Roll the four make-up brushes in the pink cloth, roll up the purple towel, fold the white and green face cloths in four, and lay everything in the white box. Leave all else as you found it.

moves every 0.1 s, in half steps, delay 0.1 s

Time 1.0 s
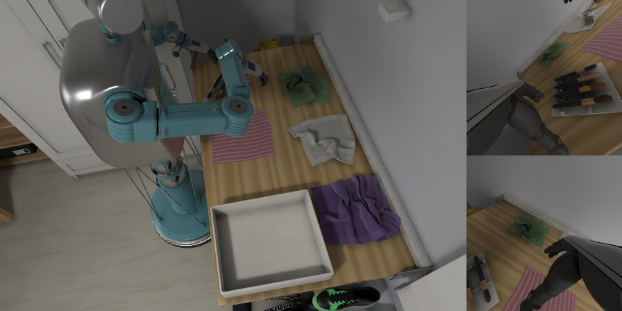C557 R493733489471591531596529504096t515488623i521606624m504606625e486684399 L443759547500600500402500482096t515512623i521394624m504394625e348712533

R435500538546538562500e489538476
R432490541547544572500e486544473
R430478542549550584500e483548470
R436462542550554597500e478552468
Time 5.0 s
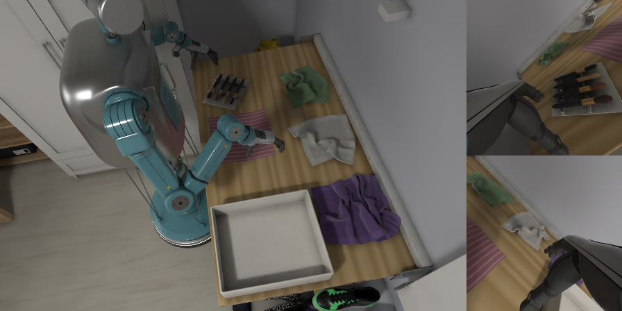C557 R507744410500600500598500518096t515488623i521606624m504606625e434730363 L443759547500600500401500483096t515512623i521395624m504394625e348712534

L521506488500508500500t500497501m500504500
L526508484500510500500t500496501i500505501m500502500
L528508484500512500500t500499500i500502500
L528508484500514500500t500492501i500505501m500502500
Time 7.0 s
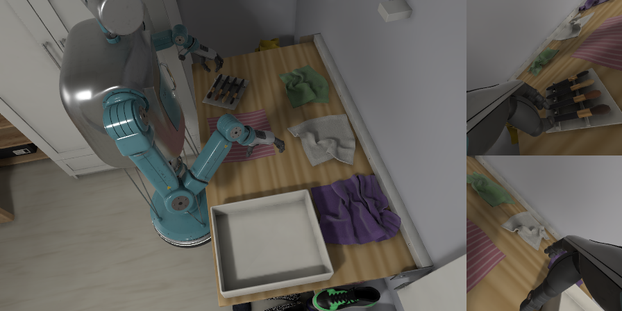C557 R507744410500600500598500518096t515488623i521606624m504606625e434730363 L452762542500600499400500496023t517464622i521431625m504420624e356718534

Lt498517503i500494501m500506501
Lt498523503i500489501m500500501
Lt499526502i500484501m500493501
Lt500522500i500483500m500486500
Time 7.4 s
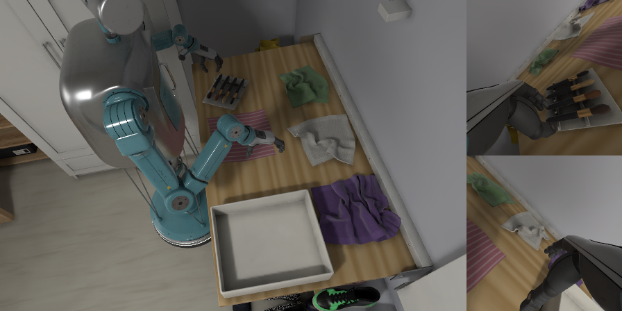C557 R507744410500600500598500518096t515488623i521606624m504606625e434730363 L452762542500600499400500496048t515484625i521421626m504420625e356718534

Lt500515500i500486500m500487500
hold
Lm500497500
B499497500
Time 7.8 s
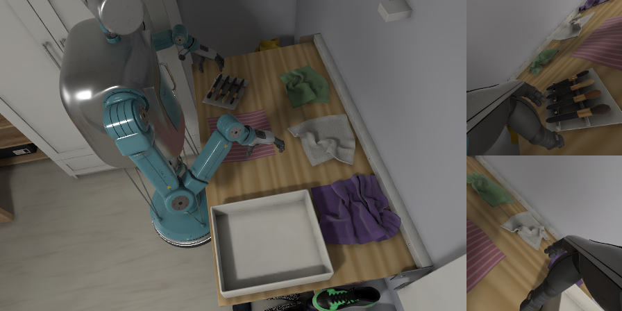C557 R507744410500600500598500518096t515488623i521606624m504606625e434730363 L452762542500600499400500496076t515499625i521407626m504407625e356718534

B496487500
B492472500
B488461500
B487458500
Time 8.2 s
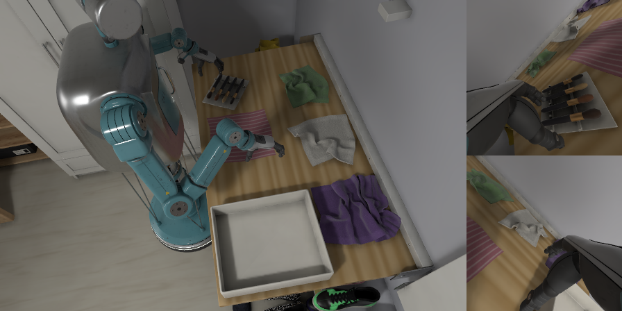C557 R505745396500600500598500518096t515488623i521606624m504606625e433730352 L450762528500600499400500496077t515499625i521407626m504407625e355718524

B489464500
B494479500
hold
hold
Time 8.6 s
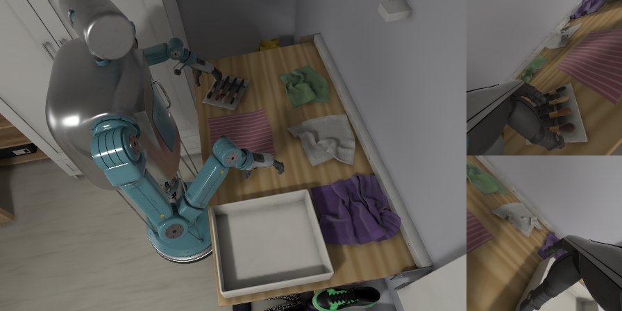C557 R504745387500600500598500518096t515488623i521606624m504606625e432730341 L449762519500600500400500496077t515499625i521407626m504407625e354718513

hold
hold
hold
hold
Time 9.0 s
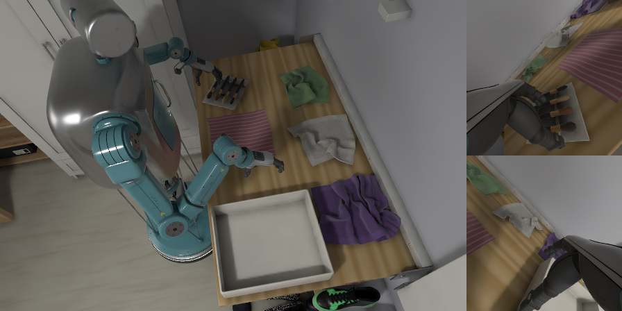C557 R504744388500600500598500518096t515488623i521606624m504606625e432730342 L449762520500600499400500496077t515499625i521407626m504407625e354718513

hold
L506502500500502500500t500499500m500501500
L515504501500506500500t500500499m500502500
L525508504500510500500t500498500i500503500
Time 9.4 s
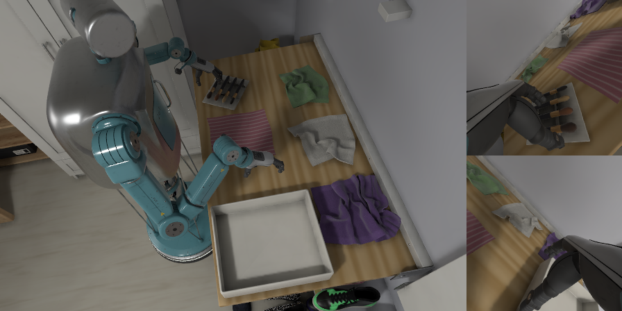C557 R504744388500600500598500518096t515488623i521606624m504606625e432730342 L450762521500600499400500497076t515498625i521407626m504408625e355718514

L531512504500512500500t500497500m500505500
L535512502500514500500t500495500
L536512504500514500500i500503500m500505500
L536512504500514500500t500497500m500504500
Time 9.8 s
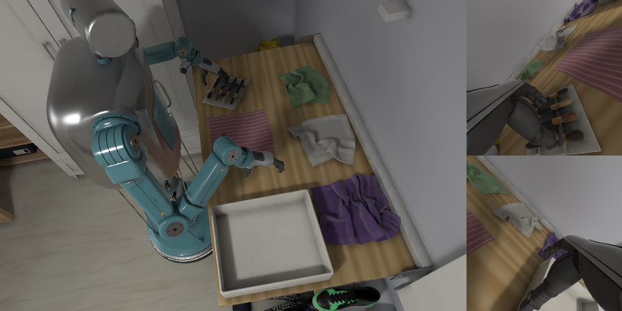C557 R504744388500600500598500518096t515488623i521606624m504606625e432730342 L457765521499600500400499507067t515494625i521410626m504413625e362719520

L536512504499514498500t500496500i500505500m500505500
L536512504499514498500t500496500i500503500m500505500
L536512504500514500500i500505500m500505500
L535512502500514500500t500496500m500505500
